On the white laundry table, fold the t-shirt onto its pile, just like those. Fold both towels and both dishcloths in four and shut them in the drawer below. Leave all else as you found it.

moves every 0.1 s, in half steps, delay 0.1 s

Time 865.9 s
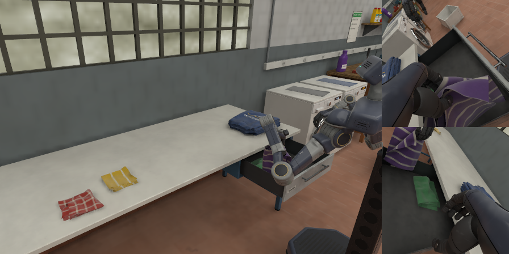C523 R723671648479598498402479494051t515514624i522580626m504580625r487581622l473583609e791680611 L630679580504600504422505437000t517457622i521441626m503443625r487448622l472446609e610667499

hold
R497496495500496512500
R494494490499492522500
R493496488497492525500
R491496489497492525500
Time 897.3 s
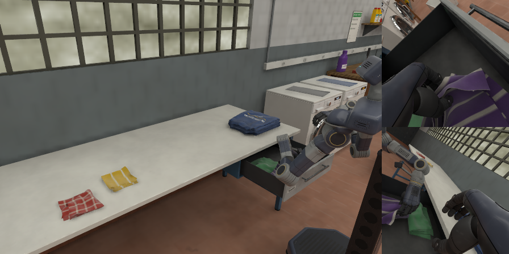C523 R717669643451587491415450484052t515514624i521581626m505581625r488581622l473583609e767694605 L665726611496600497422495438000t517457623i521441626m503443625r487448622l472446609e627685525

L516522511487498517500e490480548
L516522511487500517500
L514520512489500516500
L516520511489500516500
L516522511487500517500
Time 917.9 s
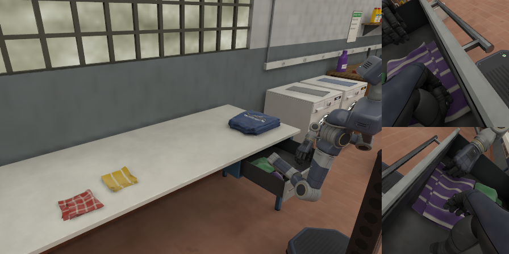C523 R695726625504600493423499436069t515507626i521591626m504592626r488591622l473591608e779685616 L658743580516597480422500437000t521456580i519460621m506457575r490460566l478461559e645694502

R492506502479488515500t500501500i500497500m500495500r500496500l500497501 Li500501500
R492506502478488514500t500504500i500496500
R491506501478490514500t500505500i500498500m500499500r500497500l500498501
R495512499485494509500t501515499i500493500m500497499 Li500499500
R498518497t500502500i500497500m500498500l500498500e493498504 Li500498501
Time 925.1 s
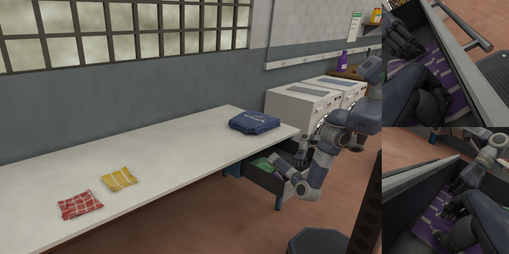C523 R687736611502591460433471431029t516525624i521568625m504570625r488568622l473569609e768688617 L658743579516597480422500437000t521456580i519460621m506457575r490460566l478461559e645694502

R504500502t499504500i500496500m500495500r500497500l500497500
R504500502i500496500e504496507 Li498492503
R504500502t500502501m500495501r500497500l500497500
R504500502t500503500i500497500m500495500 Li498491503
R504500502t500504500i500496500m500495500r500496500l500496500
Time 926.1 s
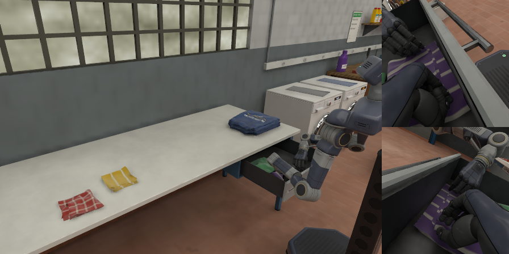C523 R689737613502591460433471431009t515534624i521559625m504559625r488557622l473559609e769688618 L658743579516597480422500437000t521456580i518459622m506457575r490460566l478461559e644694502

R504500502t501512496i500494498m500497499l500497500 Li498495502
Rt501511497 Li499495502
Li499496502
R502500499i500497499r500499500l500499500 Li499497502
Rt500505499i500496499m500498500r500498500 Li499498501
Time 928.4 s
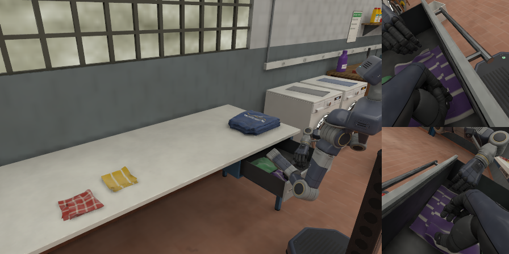C523 R690728616500595469432477430030t515524625i521569626m504570626r488570622l473572609e772686619 L657735580516597480422500437000t521456580i518454624m506457575r490460566l478461559e641693502

R514458519513518502500t500497500i500502500m500502500r500503500l500503500 L478448511507486508500
R517456520513522502500t500496500i500504500m500504500r500504500l500504500 L477442512508482509500
R517456520512522500500t500497500 L478442514509482511500
R515456521512520500500t500496500i500503500m500503500r500503500l499503500 L476444515509482511500
R515456521513520502500i500502500m500503500 L473444514509482511500
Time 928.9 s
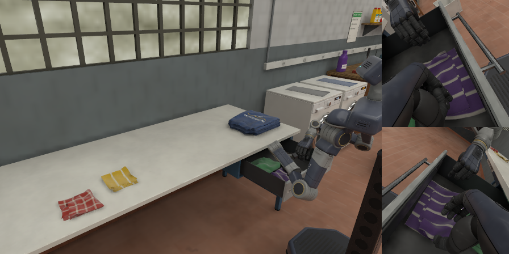C523 R693717622496598480422485440041t515519625i521575626m504575626r488575622l473578609e779685616 L651721583511599488431499428000t521456580i518455624m506457575r490460566l478461559e640692501

R515456521513522502500t500497500i500503500m500503500r500503500l500503500 L475444513509482511500
R515454521513522502500t500497500i500503500m500503500r500503500l500503500 L478444514511482510500
R515454521513520502500t500497500i500503500m500503500r500503500l500503500 L476442515511482510500
R516460518512518500500e519490500 L478446514508484509500
R509476511507512500500 L488468507
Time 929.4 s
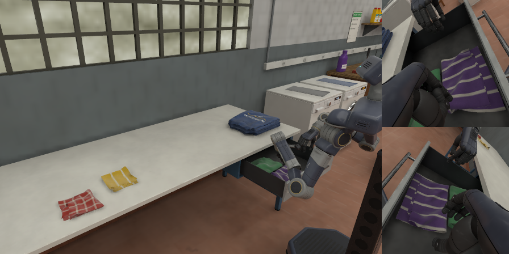C523 R697704629492599493411490455050t515514625i521579626m504580626r487580622l472582610e785684613 L644705588503600498445500417000t521456580i518455624m506457575r490460566l478461559e635690502

L497490502501498502500
R501498497
hold
R501500497
Lt500500507i499490503m500500504r500500501
L501500497t498508528i498471505m499497520r500502513l500502506
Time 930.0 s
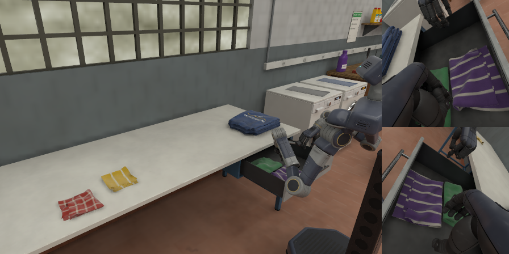C523 R698701631492600497409491460052t515513625i521580626m504581626r487580622l472583610e786683613 L642701589500600500448500415000t521456580i518454624m506457575r490460566l478461559e633689503

Lt496531543i500455504m498475542r499490539l500499527
Lt495549534i502454499m498452543r497454553l497475546
Lt496547514i503470497m499443527r498436539l493440537
Lt498527500i502482496r499446514l494441515
Lt500511497i503490497m500481500r500477500l498461495
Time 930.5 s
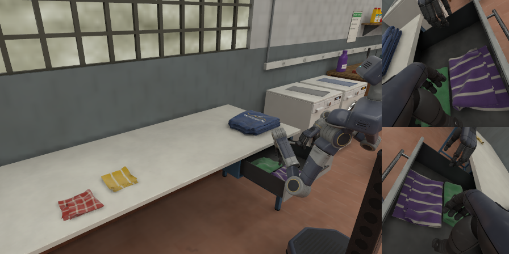C523 R698701631492600497409491460052t515513625i521580626m504581626r487580622l472583610e786683613 L642701589500600500448500415087t515506625i519403627m504404626r487410623l473421610e633689503

Lt500504499i502493498r500491498l501487495
R500498500500502500500t500498500i500502500m500501500r500502500l500502500 L500498500500498500500l501494497
R492482507499512498500t500497500i500503500m500502500r500503500l500503500 L493484504500488500500l500497498
R483464515499524498500t500498500i500502500r500502500l500501500 L483466510501476502500
R478456518501532497500t500496500i500504500m500504500r500504500l500503500 L478456514501470502500e470484512
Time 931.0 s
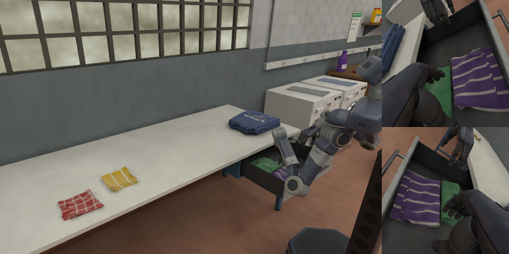C523 R697699632493600497406492466055t515512625i521582626m504582626r487583622l472585610e786682614 L640699590500600500454500411096t515512623i521395624m504394625r487394621l472397603e632689504

R476456519501534497500t500498500i500502500m500502500r500502500l500502500 L478454514502468499500
R476456519501534497500t500495500i500505500m500505500r500505500l500504499 L477454512500468500500
R477456521501534497500t500497500i500502500m500503500r500502500 L477454512500468500500
R477454521501534497500t501494500i500505500m500506500r500506500l500505499 L476454515500468500500
R477454521501534497500t501497500i500503500m500503500r500503500l500502500 L478456514500468500500
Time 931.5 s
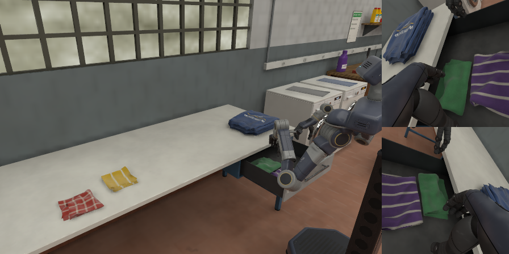C523 R690686638495600499400495497065t514507625i521587626m504587626r487587622l472589609e782678623 L634686594500600500483500402096t515512623i521395624m504393625r487394621l473398604e624684508

R476456519501534497500t500494500i500506500m500505500r500506500l500504499 L478456514501468502500
R476456519501532497500t500497500i500504500r500503500e474464549 L478454514501470502500
R468460529500534500500t500494500i500505500m500505500r500505500l500505498e466460549 L473460521500470500500
R458468539500534500500 L468468529500468500500
R453472545499534498500t500495500i500505500m500505500r500505499l500504498 L467472534500468500500
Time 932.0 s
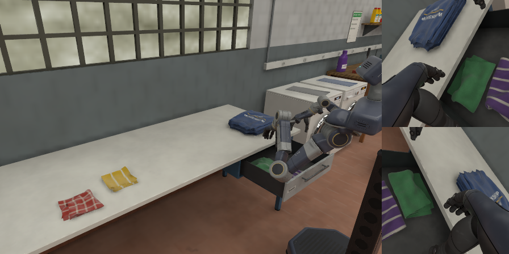C523 R682675646497600500405497530080t515499625i521594626m504594626r487595622l472596607e774669637 L626675599500600500513500401096t515512623i521395624m504393625r487394621l473398604e615676517

R451472546499534498500 L467472534500468500500
R452472544500534500500t500496500i500505500m500505500r500505500l500504498 L467472534501468502500e478464537
R452472544502534499500t500497500r500504500 L469472533501470502500
R453472545502534499500t500496499i500504499m500505499r500505500l499505497 L469472533501470502500
R453472545499534498500t500497499e442456524 L467472534500468500500
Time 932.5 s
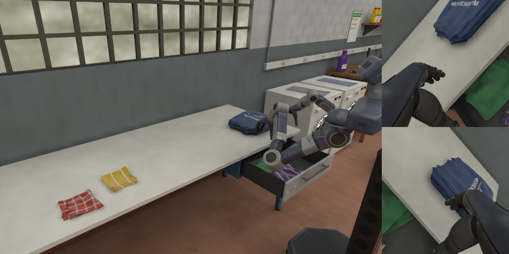C523 R668667659499600500419499559093t515493624i521602626m504601626r487602622l472600604e759659647 L617667609500600500542500409096t515512623i521395624m504393625r487394621l473398604e609667528

R453472545499534498500t500495499i500504499m500505500r500505500l499504498e441454519 L467472534500468500500
R454472544502534499500e440458513 L469472533501470502500
R470482528502522499500e459474506 L479480520501480502500
R491492508500508500500 L494492506
R502498499501502502500
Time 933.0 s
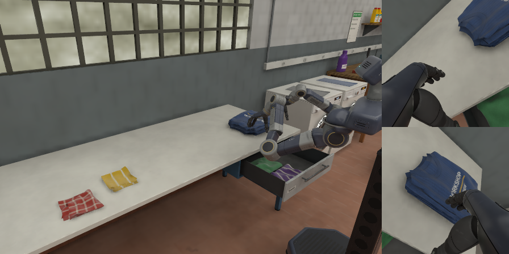C523 R657662670501600499437501578096t515488623i521606624m503606625r487607621l472604602e744648652 L609661617500600500563500422096t515512623i521395624m504393625r487394621l473398604e606658538

R503498498
hold
B500501500
B500505500
B500510500
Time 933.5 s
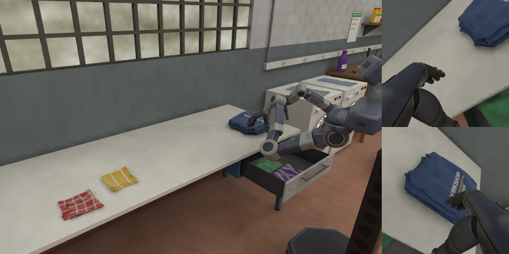C523 R658662669500600500438500578096t515487623i521606624m503606625r487607621l471604602e743648651 L609661617499600500563500422096t515512623i521395624m504393625r487394621l473398604e606658538

B500514500
B500518500
L498498497 B500522500
B500526501
B500531501
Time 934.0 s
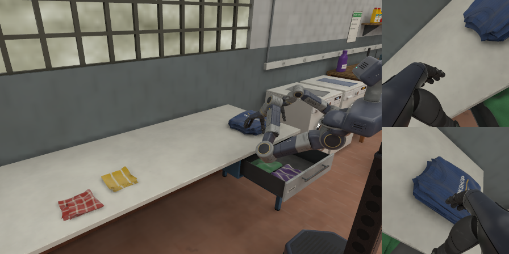C523 R650662663500600500438500578096t515487623i521606624m503606625r487607621l471604602e737648646 L602661611499600500563500422096t515512623i521395624m504393625r487394621l473398604e600658533

B500535500
B500538500
B500542501
B500546501
B500549500
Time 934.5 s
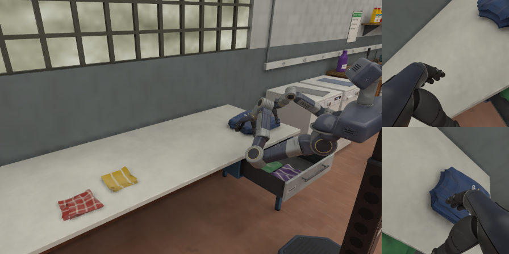C523 R633662650500600500437500578096t515487623i521606624m503606625r487607621l471604602e721648634 L585661598499600500563500422096t515512623i521395624m504393625r487394621l473398604e584658520

B500552500
B500555501
B500558501
B500561501
B501563501
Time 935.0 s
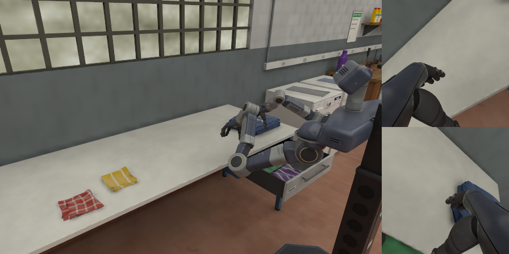C523 R609662631500600500437500578096t515487623i521606624m503606625r487607621l471604602e698648615 L561661579499600500563500422096t515512623i521395624m504393625r487394621l473398604e561658502

B501565501
B500567501
B500569501
B500571501
B500572501
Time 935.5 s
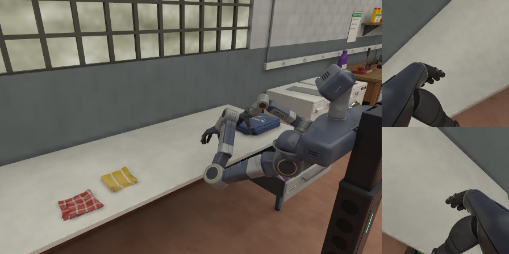C523 R579662607500600500437500578096t515487623i521606624m503606625r487607621l471604602e668648593 L532661555499600500563500423096t515512623i521395624m504393625r487394621l473398604e532658478

B500573501
B500573501
B500573501
B500574501
B500574500
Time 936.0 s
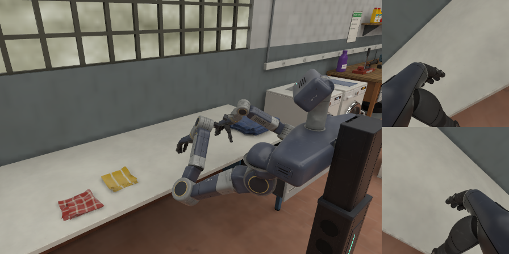C523 R547662581500600500437500577096t515487623i521606624m503606625r487607621l471604602e637648567 L499661529499600500564500423096t515512623i521395624m504393625r487394621l473398604e501658452

B500574500
B500573501
B500572501
B500571501
B500569501
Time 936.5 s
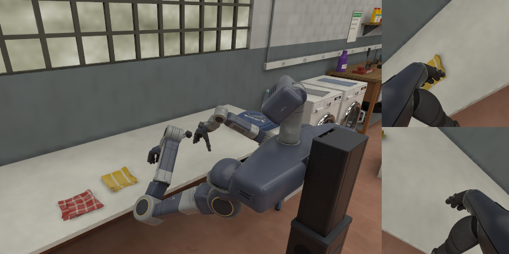C523 R515662555500600500436500577096t515487623i521606624m503606625r487607621l471604602e605648541 L468661503499600500564500423096t515512623i521395624m504393625r487394621l473398604e469658426

B500567501
B500566501
B501564501
B501562501
B500559501
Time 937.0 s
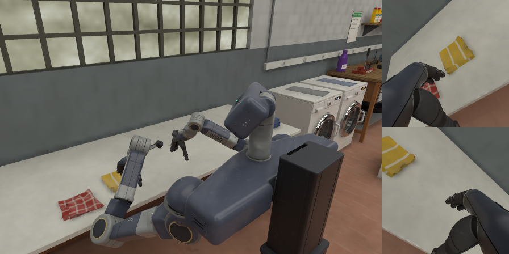C523 R486661532500600500436500577096t515487623i521606624m503606625r487607621l471604602e575648518 L439661479499600500564500423096t515512623i521395624m504393625r487394621l473398604e440658402

B500556500
B500553500
B500550501
B500547501
B500544500
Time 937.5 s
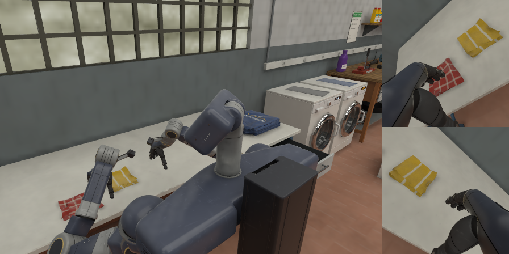C523 R463661513500600500436500577096t515487623i521606624m503606625r487607621l471604602e551648498 L416661460499600500564500424096t515512623i521395624m504393625r487394621l473398604e416658382

B500540500
B500536501
B500532501
B500528500
B500523500
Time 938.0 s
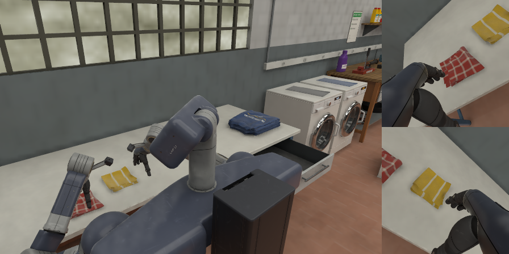C523 R447661499500600500436500577096t515487623i521606624m503606625r487607621l471604602e534648485 L400661446500600500565500424096t515512623i521395624m504393625r487394621l473398604e400658368

B500519500
B500515500
B500511500
B500507500
hold
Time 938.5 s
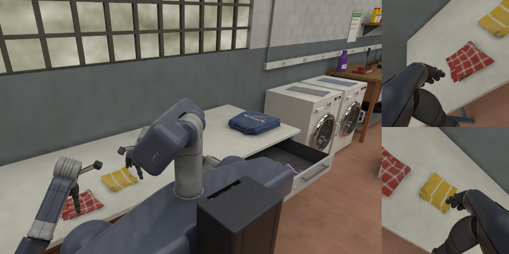C523 R440661494500600500436500577096t515487623i521606624m503606625r487607621l471604602e527648478 L393661441500600500565500424096t515512623i521395624m504393625r487394621l473398604e392658362

hold
hold
hold
hold
hold
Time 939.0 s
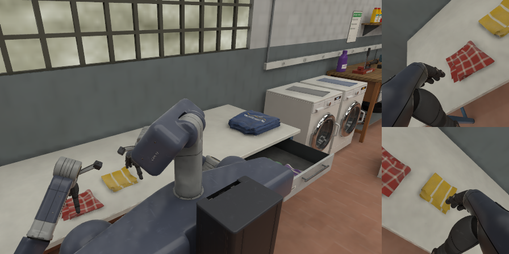C523 R440662494500600500436500577096t515487623i521606624m503606625r487607621l471604602e526648478 L393661441499600500565500424096t515512623i521395624m504393625r487394621l473398604e392658362

hold
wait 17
R487522517 L498522520
R471546537 L497546542
R466556544500502500500 L497556549500502500500
R466554544 L495554550
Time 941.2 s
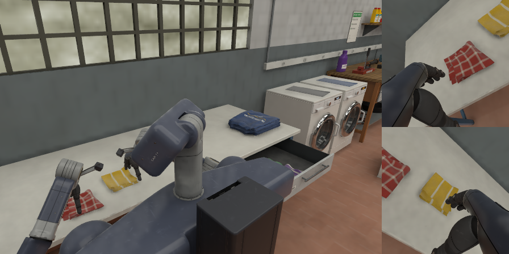C523 R437667498500600500436501577096t515487623i521606624m503606625r487607621l471604602e525649477 L392666445500600500565500424096t515512623i521395624m504393625r487394621l473398604e393660363

R468552543 L497552549
R467552541 L498554546500502500500
R466552544e473502493 L496554547
R466554544501502502500e470498493 L496554547e512504520
R466552544 L496552547e512502520
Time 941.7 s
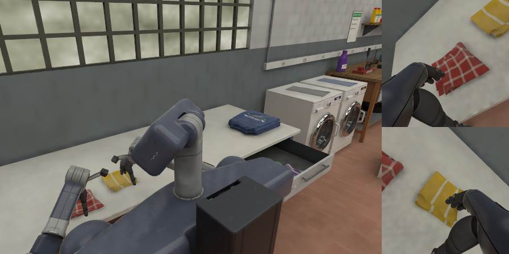C523 R427682510501600499436501577096t515487623i521606624m503606625r487607621l471604602e518652475 L391682459500600499563499422096t515512623i521395624m504393625r487394621l473398604e398663368

R467550539 L497548544503502501500e514502522
R481534523 L499536526
R494518506 L500520507
R502510499 L502510499
R502512496 L501510497
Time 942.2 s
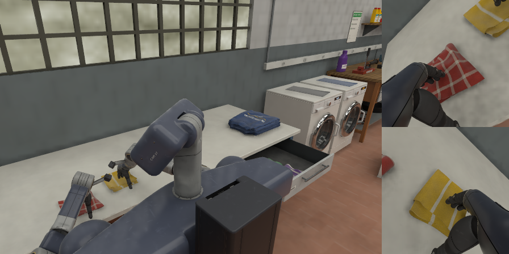C523 R421693519500600499437501578096t515487623i521606624m503606625r487607621l471604602e512652472 L390693468500600500562500422096t515512623i521395624m504393625r487394621l473398604e400664372

R502512499 L501514497
R500512500 L501514497
R499512498 L502512499
R501512497 L502510499
L501506497
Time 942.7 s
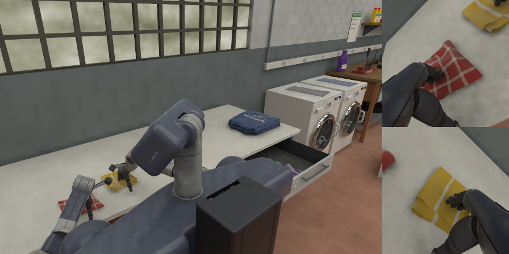C523 R421697519500600500437500578096t515487623i521606624m503606625r487607621l471604602e512654472 L390697468500600500562500422096t515512623i521395624m504393625r487394621l473398604e401666371

hold
Rm501500500
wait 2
Lm500501501
Le495490503
L502498499e481474500
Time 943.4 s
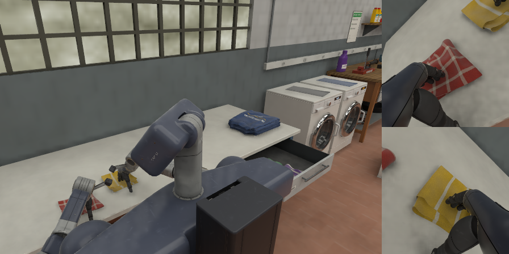C523 R421698519500600500437500578096t515487623i521606624m504606625r487607621l471604602e512654472 L390698468500600500562500422096t515512623i521395624m504393625r487394621l473398604e401667371

Lm500501500e470460497
Le467452496
Le470450497
Le472446501
L502500499e476444503
